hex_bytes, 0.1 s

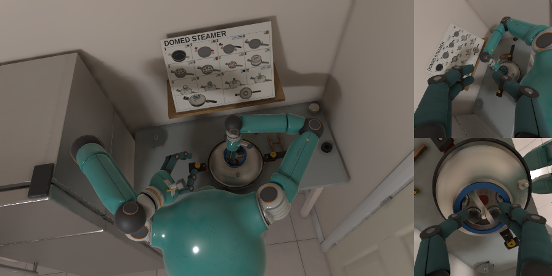R -18 1182 632, -2 100 -2, -41 -3 -91, 53, tips 0 -36 145, 12 35 147, -12 35 147. L -144 744 369, 47 45 76, 37 68 -64, 32, tips 0 26 146, 12 -24 147, -12 -24 147. Base. Camera 2178, -10 85 52, 99 12 0

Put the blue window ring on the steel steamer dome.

800800814800800800723800800800800800800800800800800800800800800800BE9800800800800800800800800800800800800
